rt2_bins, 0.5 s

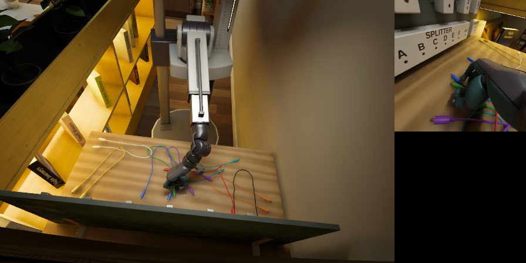R 713 -134 24, 47 1 -88, 3 -100 0, 8, tips 17 29 104, 18 67 105, 7 36 87, -8 31 78, -18 32 70. Base. Camera 1011 -161 899, -57 15 -81, 12 99 9

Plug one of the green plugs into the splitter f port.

0 133 126 112 128 128 128 233 128 128 128 128 128 128 128 128 128 128 128 128 128 128 128 128 128 128
